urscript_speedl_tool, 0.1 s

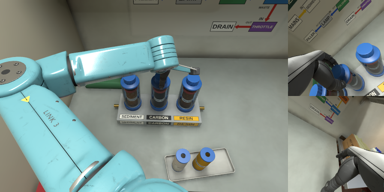R 513 412 138, 0 100 0, 53 0 85, 96, tips 15 -12 123, 21 106 124, 4 106 125. L 49 455 397, 0 100 0, -2 0 -100, 50, tips 15 -14 124, 22 -79 125, 4 -79 125. Base. Camera 671, -2 82 58, 100 2 0

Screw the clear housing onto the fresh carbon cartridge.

speedl(in_tool([0.000, 0.000, 0.000, 0.00, 0.00, 0.00]), a=5) # right
rq_move(0) # right
set_thumb([0.000, 0.000, 0.000]) # right
set_index([0.000, 0.000, 0.000]) # right
set_middle([0.000, 0.000, 0.000]) # right
speedl(in_tool([-0.006, -0.007, -0.005, -0.08, 0.03, -1.89]), a=5) # left
rq_move(121) # left
set_thumb([0.000, 0.000, 0.000]) # left
set_index([0.000, 0.000, 0.000]) # left
set_middle([0.000, 0.000, 0.000]) # left
set_base([0.000, 0.000, 0.00])
